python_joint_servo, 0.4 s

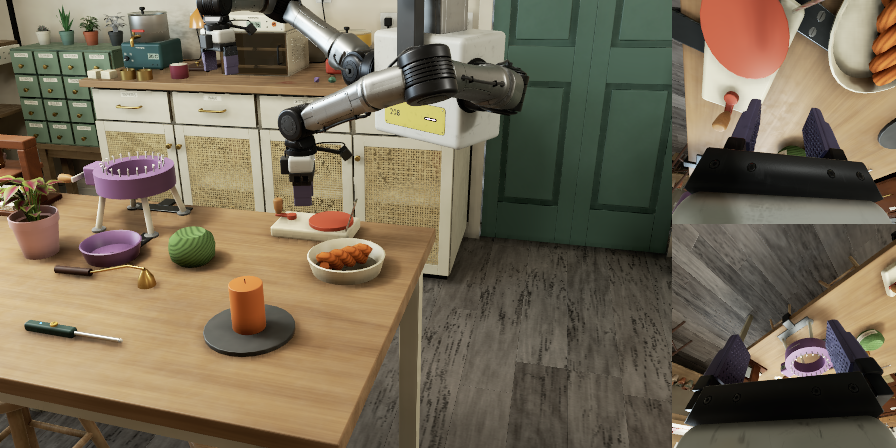R joints 1 116 13 112 119 -92 25, 373 -457 351, 0 0 -100, 0 100 0, 94. L joints 107 15 -116 101 -77 67 -144, 480 14 125, 0 0 -100, 69 73 0, 53. Torso joints 348. Base. Camera 1369 1129 656, -61 -69 -39, -74 67 -3
right.servo_j([0.021, 2.020, 0.221, 1.948, 2.076, -1.614, 0.434])
right.gripper.move(0.094)
left.servo_j([1.866, 0.265, -2.020, 1.768, -1.341, 1.168, -2.509])
left.gripper.move(0.053)
torso.move(0.348)
base.move(0.000, 0.000, 0.000)

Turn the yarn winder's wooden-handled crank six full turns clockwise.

right.servo_j([0.022, 2.019, 0.221, 1.948, 2.076, -1.614, 0.433])
left.servo_j([1.807, 0.040, -1.943, 1.600, -1.328, 1.214, -2.666])
left.gripper.move(0.050)
